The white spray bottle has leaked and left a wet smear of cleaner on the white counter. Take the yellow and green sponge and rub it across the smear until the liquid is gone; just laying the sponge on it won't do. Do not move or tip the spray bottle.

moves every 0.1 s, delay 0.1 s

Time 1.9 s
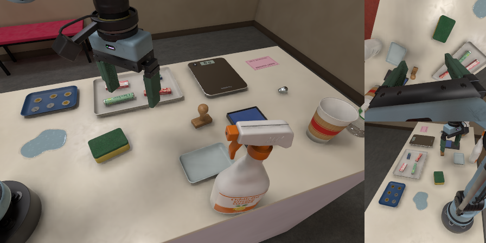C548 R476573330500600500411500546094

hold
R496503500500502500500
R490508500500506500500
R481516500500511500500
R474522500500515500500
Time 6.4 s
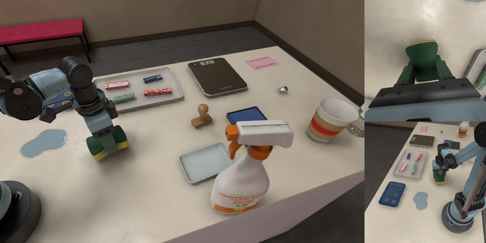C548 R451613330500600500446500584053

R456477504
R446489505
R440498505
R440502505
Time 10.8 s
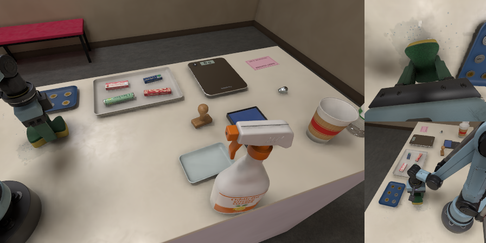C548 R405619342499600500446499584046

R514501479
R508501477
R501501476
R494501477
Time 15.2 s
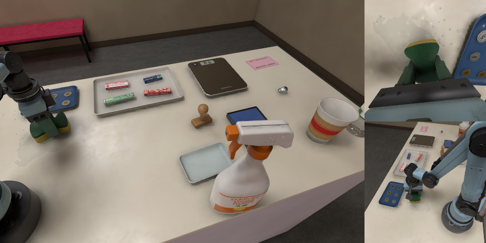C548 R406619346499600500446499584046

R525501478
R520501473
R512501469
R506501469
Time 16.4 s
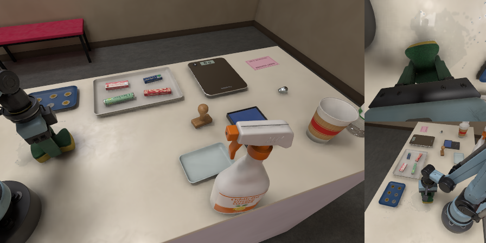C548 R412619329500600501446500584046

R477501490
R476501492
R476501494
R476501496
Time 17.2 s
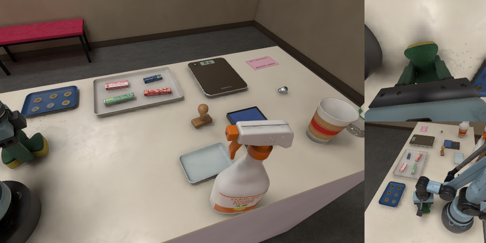C548 R394619326501600500446500584046

R478501510
R479501513
R480501514
R481501515
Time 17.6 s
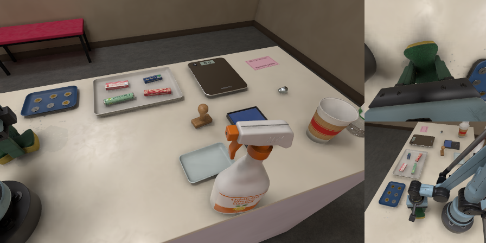C548 R387619330501600500446501584046

R482501517
R484501518
R488501520
R493501522
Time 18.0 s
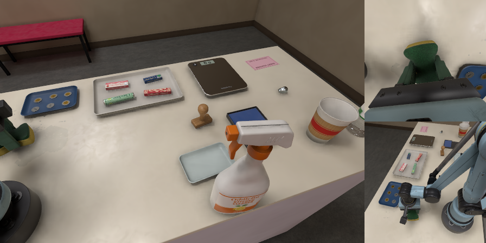C548 R381619335501600500446501584046

R501501522
R508501520
R515501517
R519501515
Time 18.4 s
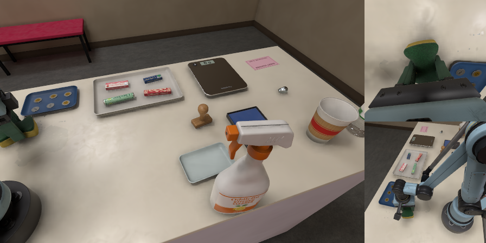C548 R381619343500600499446501584046

R521501512
R522501509
R523501506
R524501505
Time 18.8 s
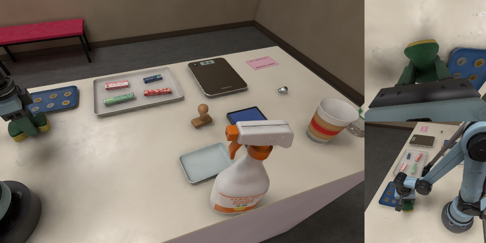C548 R389619348499600500446500584046

R524501505
R525501505
R525501504
R525501503
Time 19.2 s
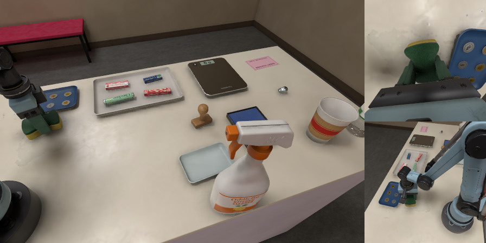C548 R398619350499600500446500584046

R524501501
R524501499
R524501497
R523501495
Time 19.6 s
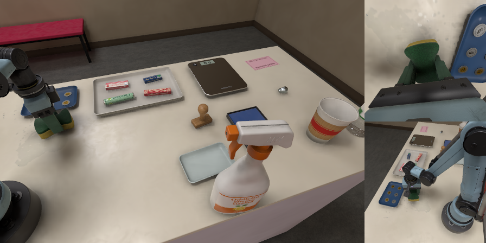C548 R407619350499600500446499584046

R515501496
hold
R502501499
hold
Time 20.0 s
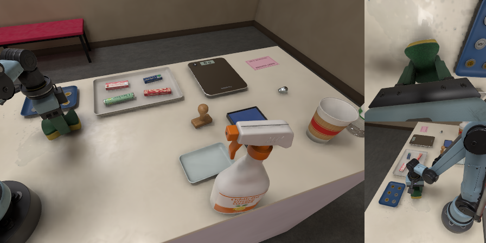C548 R411619349499600500446499584046

hold
hold
hold
hold
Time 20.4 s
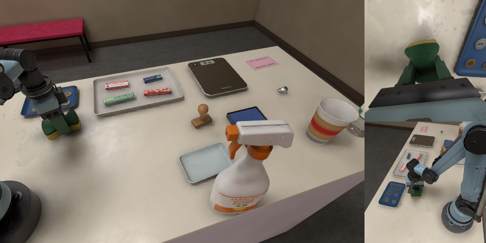C548 R411619349500600500446500584046

R501493499
R502484499
R507472496
R515466493
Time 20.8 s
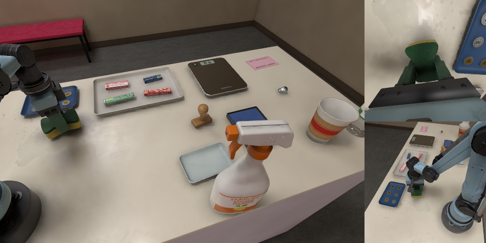C548 R412615349500600500446500584046

R529472486
R541484481
R548494478
R550498477
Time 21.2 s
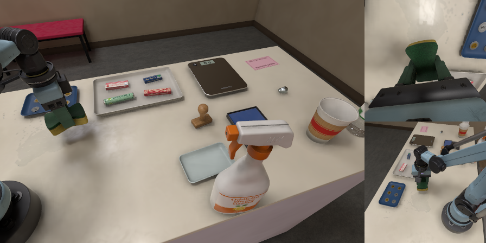C548 R424606343500600500446500584046

R550500476
R549502476
R545511479
R539520482
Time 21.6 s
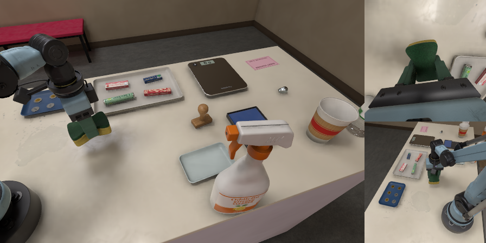C548 R443606334499600501446499584046

R525525488
R512525494
R504521498
R501515499
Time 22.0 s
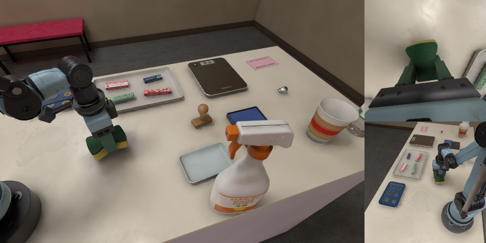C548 R451615330500600500446500584046

R500508500
hold
hold
R500501500
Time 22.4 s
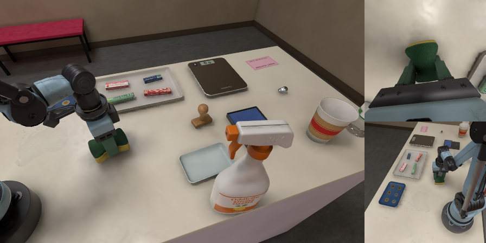C548 R452618330500600500446500584046

hold
R500501500500500500540
R500500500500500500540
R500500500500500500540
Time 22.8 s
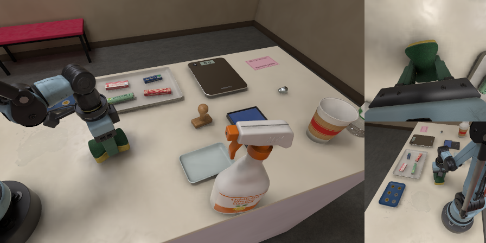C548 R452618330500600500446500584046

R500500500500500500540
R500501500500500500540
R500501500500500500537
hold
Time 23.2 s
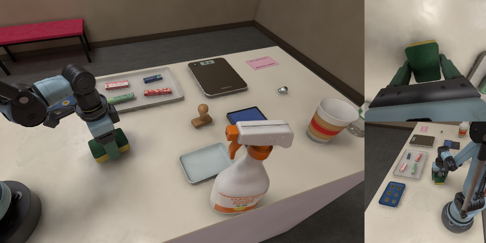C548 R452618330500600500446500584078

hold
hold
hold
hold
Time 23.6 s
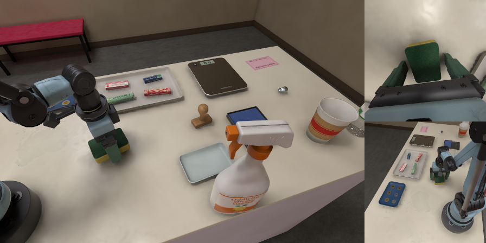C548 R452618330500600500446500584093

hold
R500496500
R500490500
R500480500
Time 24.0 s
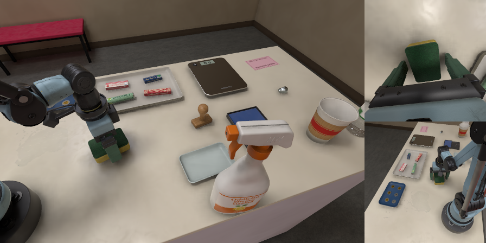C548 R452617330500600500446500584094

R500470500
R500461500
R500455500
R500453500
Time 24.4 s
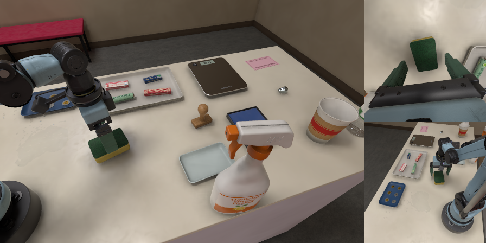C548 R452605330500600500446500584094

R500455500
R500462500
R500472500
R500483500
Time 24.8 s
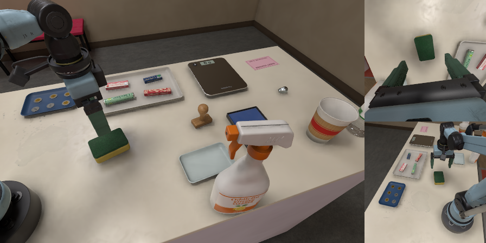C548 R452590330500600500446500584094

hold
hold
R500500500
hold
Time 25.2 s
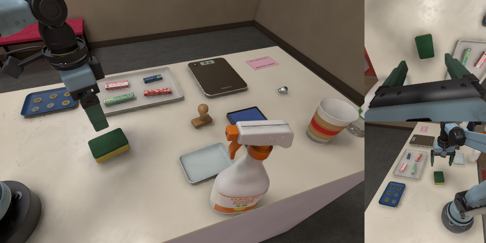C548 R452586330500600500446500584094

hold
hold
hold
hold
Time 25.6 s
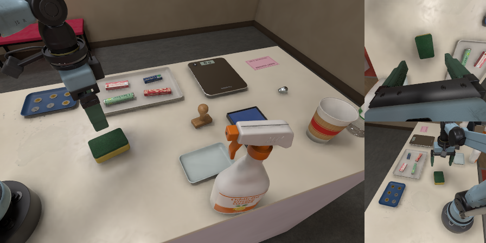C548 R452586330500600500446500584094

hold
hold
hold
hold
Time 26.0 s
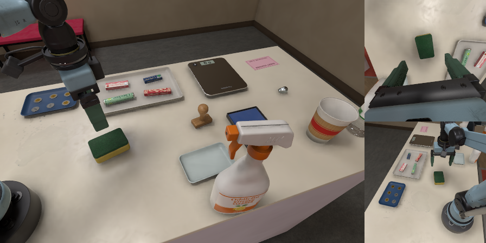C548 R452586330500600500446500584094

hold
hold
hold
hold
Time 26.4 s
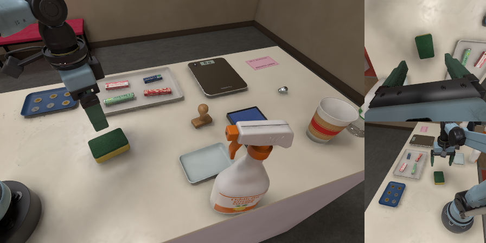C548 R452586330500600500446500584094

hold
hold
hold
hold
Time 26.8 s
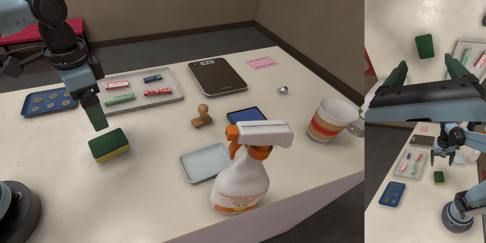C548 R452586330500600500446500584094

done
